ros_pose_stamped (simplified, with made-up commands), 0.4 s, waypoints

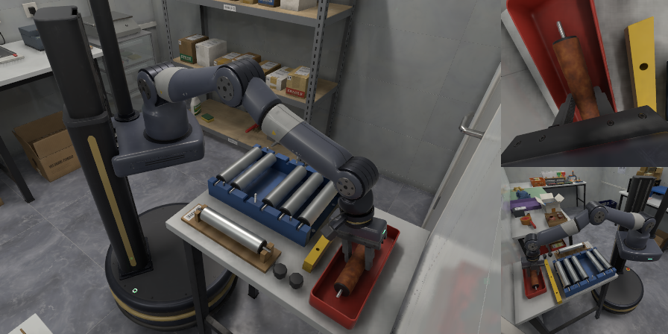R 365 -660 807, 12 -22 -97, -49 83 -25, 37. Base. Camera -48 -989 1430, 31 73 -61, 93 -38 1
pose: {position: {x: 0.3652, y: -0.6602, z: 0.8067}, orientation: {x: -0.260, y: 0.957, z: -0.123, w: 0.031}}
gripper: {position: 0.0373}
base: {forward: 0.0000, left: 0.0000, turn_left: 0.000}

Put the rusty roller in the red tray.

pose: {position: {x: 0.3645, y: -0.6602, z: 0.8056}, orientation: {x: -0.260, y: 0.957, z: -0.122, w: 0.030}}
gripper: {position: 0.0472}
base: {forward: 0.0000, left: 0.0001, turn_left: 0.000}
